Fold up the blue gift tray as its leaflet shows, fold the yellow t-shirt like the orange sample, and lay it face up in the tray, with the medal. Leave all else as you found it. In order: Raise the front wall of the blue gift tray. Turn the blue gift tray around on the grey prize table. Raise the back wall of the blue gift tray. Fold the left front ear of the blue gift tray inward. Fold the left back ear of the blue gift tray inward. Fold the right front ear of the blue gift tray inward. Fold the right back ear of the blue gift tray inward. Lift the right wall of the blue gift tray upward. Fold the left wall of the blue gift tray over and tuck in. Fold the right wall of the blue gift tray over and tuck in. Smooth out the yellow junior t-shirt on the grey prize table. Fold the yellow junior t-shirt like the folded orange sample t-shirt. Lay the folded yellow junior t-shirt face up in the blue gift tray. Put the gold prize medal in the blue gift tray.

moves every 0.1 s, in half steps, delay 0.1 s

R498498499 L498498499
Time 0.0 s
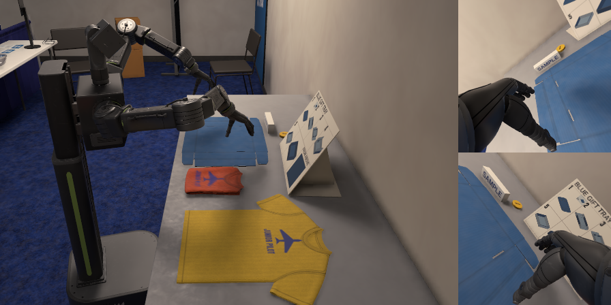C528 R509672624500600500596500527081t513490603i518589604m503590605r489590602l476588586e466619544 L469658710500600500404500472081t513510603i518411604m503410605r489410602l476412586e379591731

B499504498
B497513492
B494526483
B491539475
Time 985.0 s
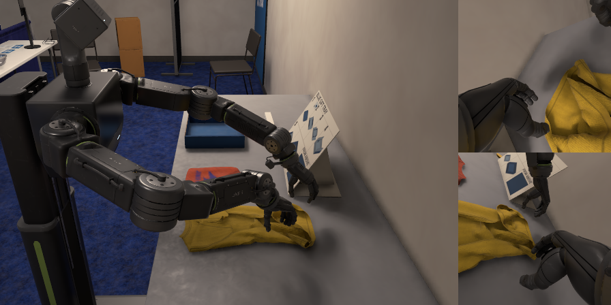C528 R530674475501600500577499564044t513511605i517567605m503568606r490568603l477569591e462609408 L557680518500600500412500548045t513489605i518432605m503432605r489432602l477430592e475618569

R400500508500472503500e464494462 L486484486497516500500
R398500507500472503500e464492465 L487482484498516499500
R398500507500470503500 L486484483498516499500
R404500506500472503500 L486484483500516500500
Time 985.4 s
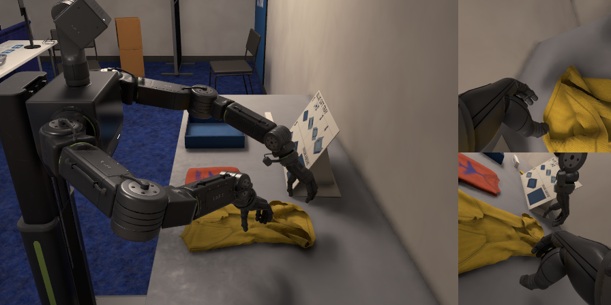C528 R511673476501600500564499577044t513511605i517567605m503568606r490568603l477569591e453608399 L555677515500600500418500557045t513489605i518432605m503432605r489432602l477430592e475616569

R432500506502480501500
L493492496500506500500
R487500503
hold
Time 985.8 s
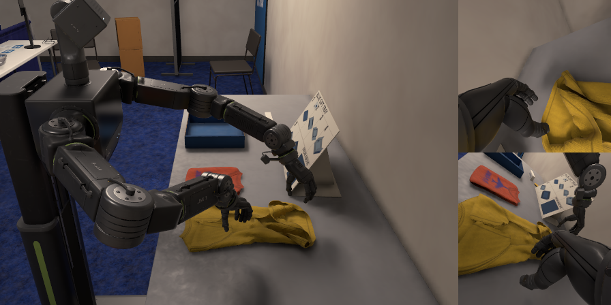C528 R501674476501600501555499583044t513511605i517567605m503568606r490568603l477569591e450608396 L554676513500600500422500562045t513489605i518432605m503432605r489432602l477430592e475616569

hold
hold
hold
L497500503
R500500503
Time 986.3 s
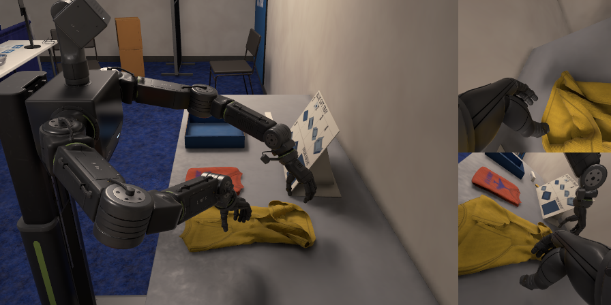C528 R501674476500600501555499583044t513511605i517567605m503568606r490568603l477569591e450608396 L554676513500600500422500563045t513489605i518432605m503432605r489432602l477430592e475616569

L499500502
hold
hold
hold
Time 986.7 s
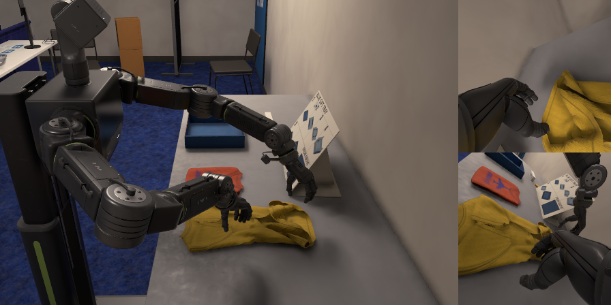C528 R501674477500600501555499583044t513511605i517567605m503568606r490568603l477569591e450608397 L554676513500600500422500563045t513489605i518432605m503432605r489432602l477430592e475617569

L483506512500488500500
L466514522500476500500
L454520530500468500500
L450522532500468500500
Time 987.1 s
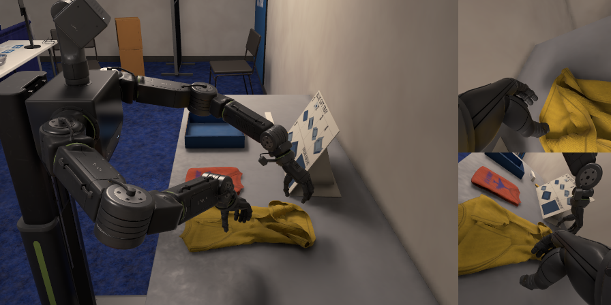C528 R501674476500600501555499583044t513511605i517567605m503568606r490568603l477569591e450608397 L551678515500600500417500556045t513489605i518432605m503432605r489432602l477430592e475616572

L450522532500468500500
L450522532499466502500e491494542
L452522530499466502500
L452524530500468500500
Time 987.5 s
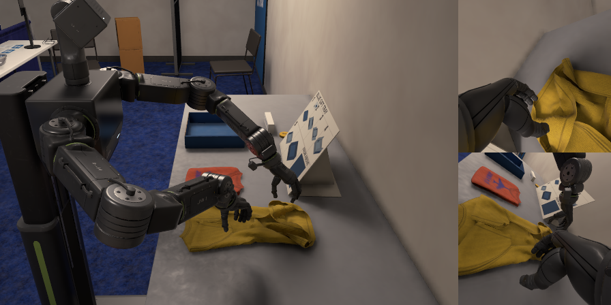C528 R501674477500600501555499583044t513511605i517567605m503568606r490568603l477569591e450608397 L543682520500600500408500538045t513489605i518432605m503432605r489432602l477430592e473614582

L460530524500472500500
L468538520500478500500
L479546516499484502500
L484550510502488501500
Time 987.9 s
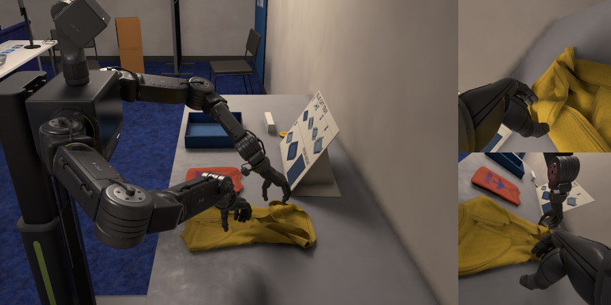C528 R501674477500600501555499583044t513511605i517567605m503568606r490568603l477569591e450608397 L536687524501600500403501523045t513489605i518432605m503432605r489432602l477430592e471616587

L489536507
L493518502500496500500
hold
hold
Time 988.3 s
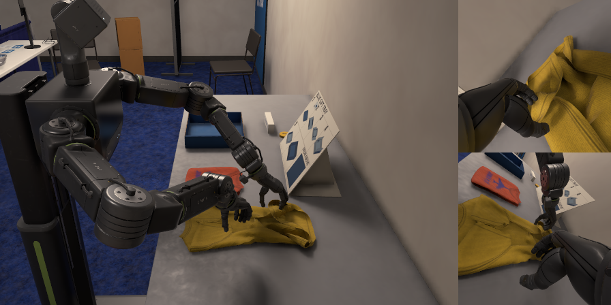C528 R501674477500600501555499583044t513511605i517567605m503568606r490568603l477569591e450608397 L535693525500600500402500518045t513489605i518432605m503432605r489432602l477430592e470621587

hold
hold
hold
L500500500
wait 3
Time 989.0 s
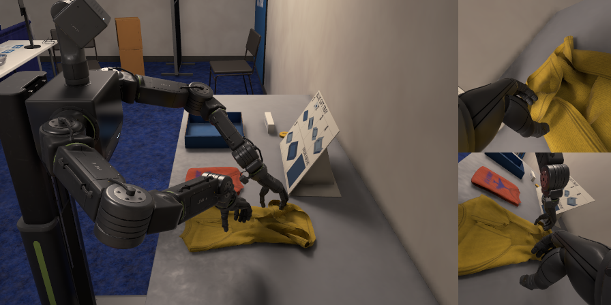C528 R501674477500600501555499583044t513511605i517567605m503568606r490568603l477569591e450608397 L535693525500600500402500518045t513489605i518432605m503432605r489432602l477430592e470621586

L497498503t500497500i500503500m500503500r500503500l500502500
L499498504t500495500i500505500m500505500r500505500l500505500
L499498504502500501500t500495500i500505500m500505500r500505500
Lt500495500i500505500m500505500r500506500l500504500
Lt500496500i500505500m500505500r500506500l500504500
Lt500496500i500505500m500505500r500506500l500505500
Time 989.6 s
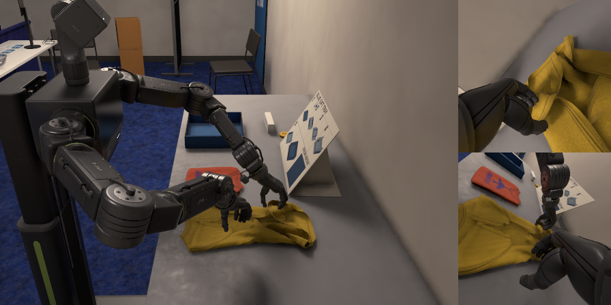C528 R501674477500600501555499583044t513511605i517567605m503568606r490568603l477569591e450608397 L535693525499600500402499518033t513483605i518438605m503438605r489439603l477435592e470621586

Lt500496500i500505500m500505500r500506500l500504500
Lt500495500i500505500m500505500r500506500l500505500
Lt500495500i500505500m500505500r500506500l500505500
Lt500495500i500505500m500505500r500506500l500505500
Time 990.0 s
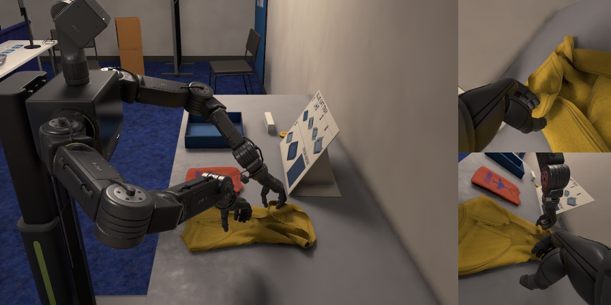C528 R501674477500600501555499583044t513511605i517567605m503568606r490568603l477569591e450608397 L535693525499600500402499518022t513479605i518444605m504445605r489446603l477441592e470621586

Lt500495500i500505500m500505500r500506500l500505500
Lt500495500i500505500m500506500r500506500l500505500
Lt500495500i500505500m500506500r500506499l500505500
Lt500495500i500506500m500506500r500506499l500505500
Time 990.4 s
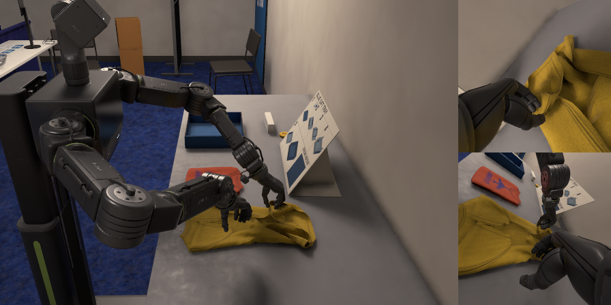C528 R501674477500600501555499583044t513511605i517567605m503568606r490568603l477569591e450608397 L535693525499600500402499518011t513473605i518450605m504450606r489453603l477447592e470621586

Lt500495500i500506500m500506500r500506500l500505500
Lt500494500i500506500m500506500r500505500l500505500
Lt500494500i500506499m500506500l500505500
Lt500494500i500506498l500505500
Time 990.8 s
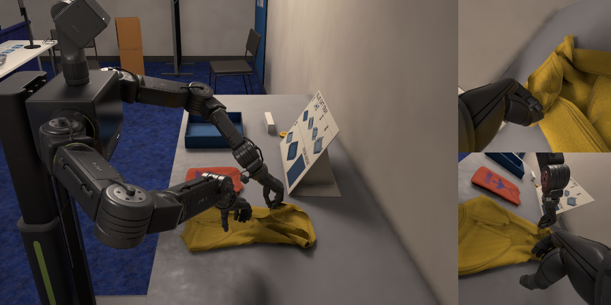C528 R501674477500600501555499583044t513511605i517567605m503568606r490568603l477569591e450608397 L535693525499600500402499518000t513467605i518456606m503459606r489461602l477454592e470621586

Lt500493499m500503499l500505500
Lt501489496i499506498m500504498l500504500
Lt503475488i498514494m501507496
Lt505464477i497521489m502511493
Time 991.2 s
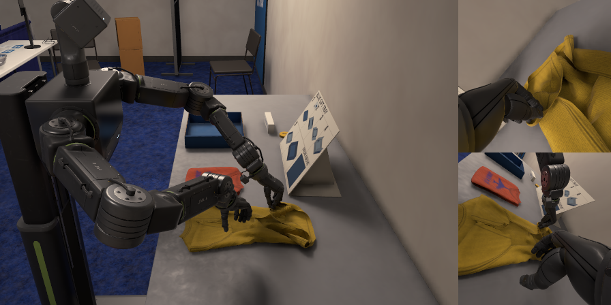C528 R501674477500600501555499583044t513511605i517567605m503568606r490568603l477569591e450608397 L535693525499600500402499518000t513465606i518458606m503461606r489462602l477459592e470621586

Lt506463475i497523487m501512492
hold
Lt507468478
hold
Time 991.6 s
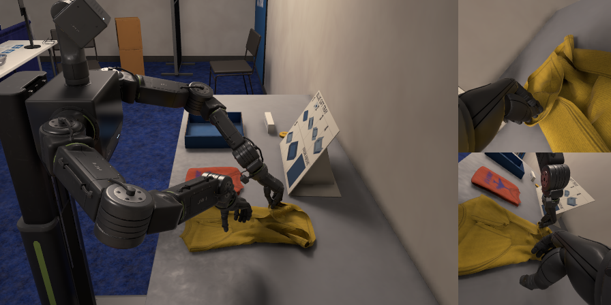C528 R501674477500600501555499583044t513511605i517567605m503568606r490568603l477569591e450608397 L535693525499600500402499518000t512458603i518461605m503461606r489462602l477460592e470621586

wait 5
Li497520489
hold
hold
Li497520488
hold
hold
hold
hold
L506486499t501502501i500499500m500498499r500496500l500496500
L511472499t500503501i501498501m499498500e508480494
L517462498500500497500t500500499i501500500
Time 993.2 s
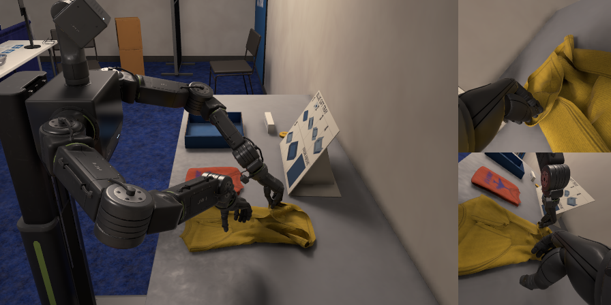C528 R501674477500600501555499583044t513511605i517567605m503568606r490568603l477569591e450608397 L536693525499600500402499518000t511459603i518460605m503460606r489461602l477460592e470620586

L520458498t500501499i500501500
L520458498t500502500m500499500
L520460498t500500499i499502500m500500499
L525470498t500500499m500499500
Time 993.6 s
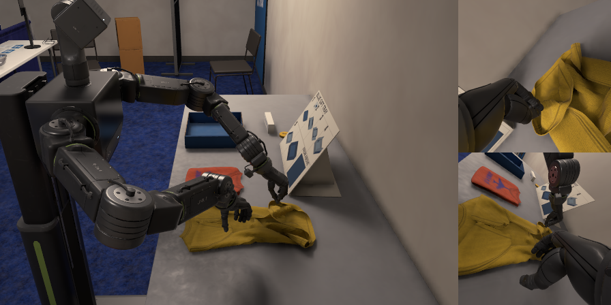C528 R501674477500600501555499583044t513511605i517567605m503568606r490568603l477569591e450608397 L539686525500600500402500518000t511461603i519457606m503459606r489458602l477456592e472616586

L534480500t500499499m500501500
L540488499m500500501
L541490500i500501500m500501500
L541490498m500500499
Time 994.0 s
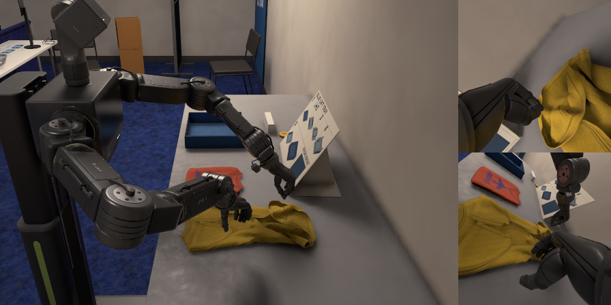C528 R501674477500600501555499583044t513511605i517567605m503568606r490568603l477569591e450608397 L545683525500600500402500518000t511461602i519458605m502459606r489458602l477456592e473615582

L540492499
L540498499
L540504499m500500501
L538512498
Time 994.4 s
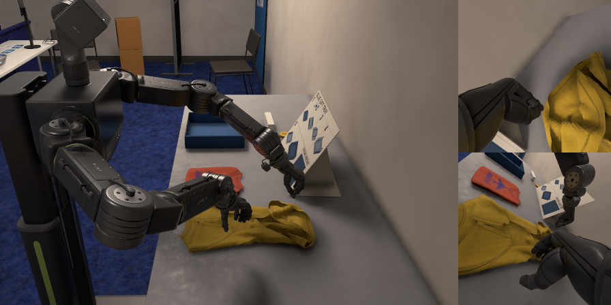C528 R501674477500600501555499583044t513511605i517567605m503568606r490568603l477569591e450608397 L552682524500600500402500518000t511461602i519458606m502459605r489458602l477456592e474616576

L537516499
L535520498
L534518500
L521514499
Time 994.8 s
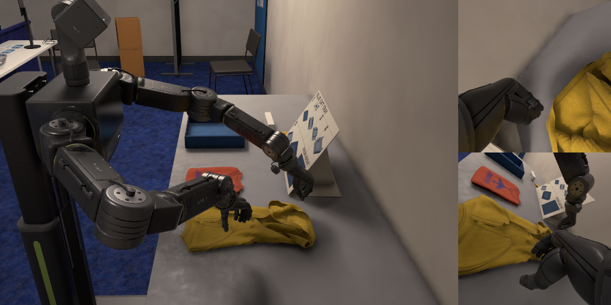C528 R501674477500600501555499583044t513511605i517567605m503568606r490568603l477569591e450608396 L561685524500600500402500518000t511461602i519458606m502459606r489458602l477456592e475620563

hold
hold
hold
hold
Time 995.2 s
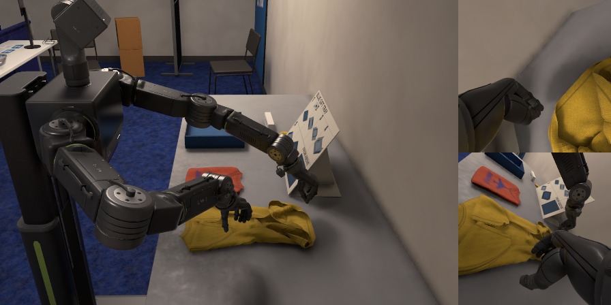C528 R501674477500600501555499583044t513511605i517567605m503568606r490568603l477569591e450608396 L563686523500600500402500518000t511461602i519458606m502459606r489458602l477456592e474621559

hold
hold
L493496502m501500500
hold
Lm500500499
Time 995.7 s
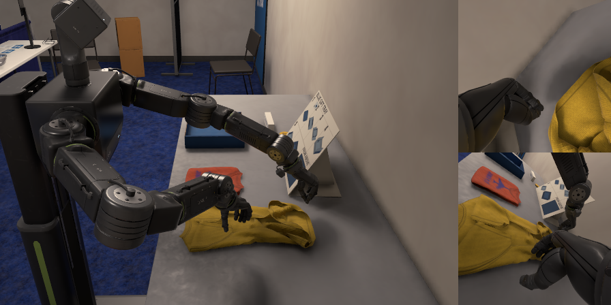C528 R501674477500600501555499583044t513511605i517567605m503568606r490568603l477569591e450608396 L563686523501600500402500518000t511461602i519458606m503459606r489458602l477456592e474621560

L495498503
hold
Li500501500
L493496502t499500500i501501500
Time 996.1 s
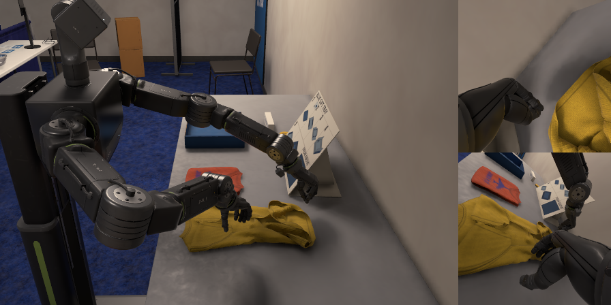C528 R501674477500600501555499583044t513511605i517567605m503568606r490568603l477569591e450608396 L563686524501600500402500518000t511461602i519458606m502459605r489458602l477456592e474621560

L480488502498500493500t499507501i501495501m500494501r500494501l499494501e505482541
L466482500497498485500t499520502i501484503m499483502r500487501l498487501
L450478500495498481500t499528501i500475501m499476502r500479501l499480500
L445478501494498479500t500523500m501480499r500484500l501481499
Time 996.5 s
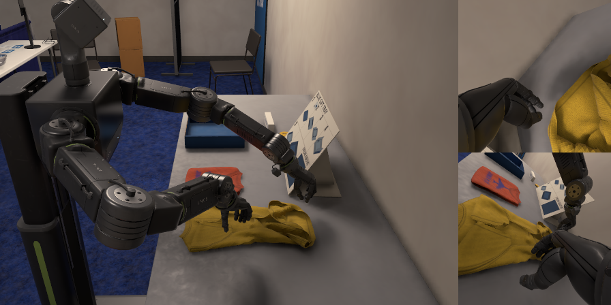C528 R501674477500600501555499583044t513511605i517567605m503568606r490568603l477569591e450608397 L559684523508600500402508517022t510478604i521443608m502443607r489445603l475444593e475617571

L443476500494498479500i499487498
L447478498494496479500t501505500i498495499r500493499l501493499
L446486496494496476500
L446494496495496475500t501500500i499500499
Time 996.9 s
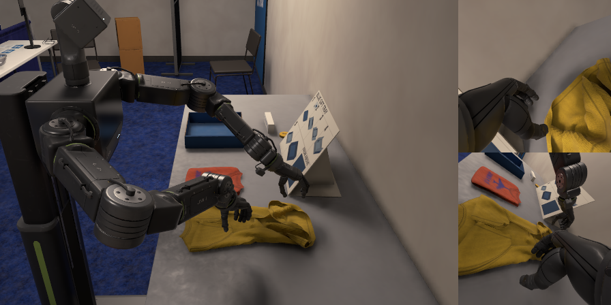C528 R501674477500600501555499583044t513511605i517567605m503568606r490568603l477569591e450608397 L551681523519598497403519515046t511490603i519431606m503432605r489434603l476431592e473615580

L444500495495498475500t501499500
L444504495495496475500t501499501i499501499e483532527
L444506495496496473500t501499501e482530524
L445506494496496473500e482534519
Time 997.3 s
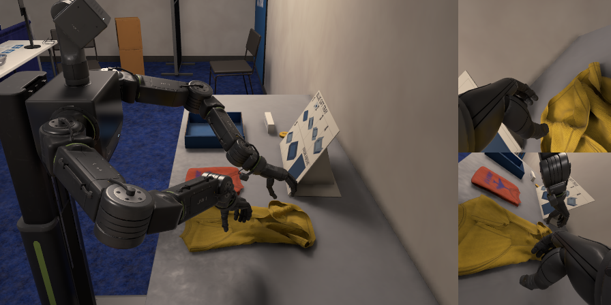C528 R501674477500600501555499583044t513511605i517567605m503568606r490568603l477569591e450608397 L542680522534594495407534513045t512490604i518432605m503432605r489432602l476430592e470620588

L453518494497498479500
L461530496497498482500
L470540499499500486500
L474544500499500489500
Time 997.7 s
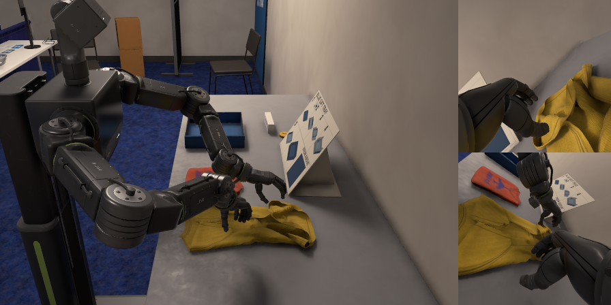C528 R501674477500600501555499583044t513511605i517567605m503568606r490568603l477569591e450608397 L535684521546589494412546511045t512489604i518433605m503432605r489432602l476430592e467626591

L483546499499500492500
L493546499
L497532500
Le502504491
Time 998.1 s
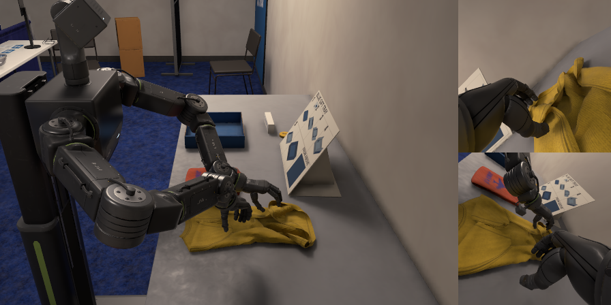C528 R501674477500600501555499583044t513511605i517567605m503568606r490568603l477569591e450608397 L533693521550587494414550510045t512489604i518433605m503432605r489432602l476430592e464634589

hold
hold
hold
hold
hold
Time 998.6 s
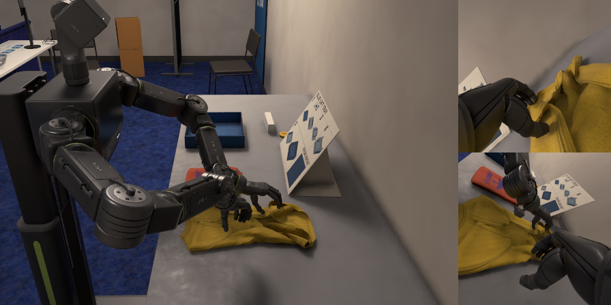C528 R501674477500600501555499583044t513511605i517567605m503568606r490568603l477569591e450608397 L533693521550587494414550510045t512489604i518433605m503432605r489432602l476430592e464633589

L500500500
L502500501
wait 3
L500498500t500497500i500503500m500503500r500503500l501503500
L501498498t500495500i500505500m500505500r500505500l501505500
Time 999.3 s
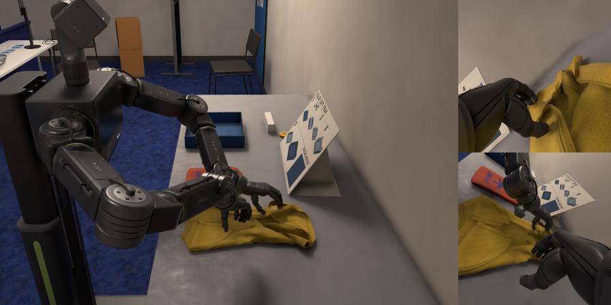C528 R501674477500600501555499583044t513511605i517567605m503568606r490568603l477569591e450608397 L534693521550587494414550510044t512489604i518433605m503432605r489432602l476430592e464633589

L503498497i500505500m500505500r500505500l500505500
L503498500t500496500i500505500m500505500r500505500l500505500
Lt500496500i500505500m500505500r500505500l500505500
L502498501t500496500i500505500m500505500r500505500l500505500
